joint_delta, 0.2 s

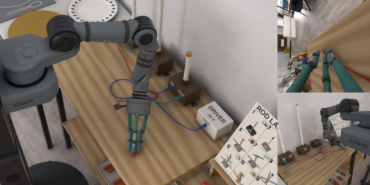R joints -9 15 93 96 120 -57 -124, 390 -210 25, -37 -69 -62, -61 68 -40, 26. Torso joints 895. Base. Camera 46 -1121 1523, 24 60 -76, 93 -36 1

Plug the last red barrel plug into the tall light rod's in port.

R501499508491499500499500
